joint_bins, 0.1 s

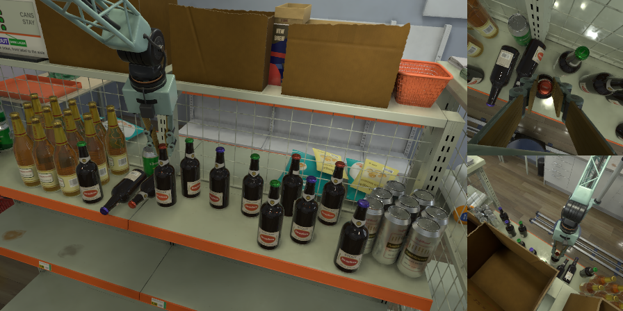R joints 24 19 101 4 41 -9, 760 -308 1195, 30 -9 -95, -29 -96 0, 29. Torso joints 91. Base. Camera -146 -315 1668, 85 -20 -49, -21 -98 4

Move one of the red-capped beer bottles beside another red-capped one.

128 128 128 128 128 128 0 128 128 128 128
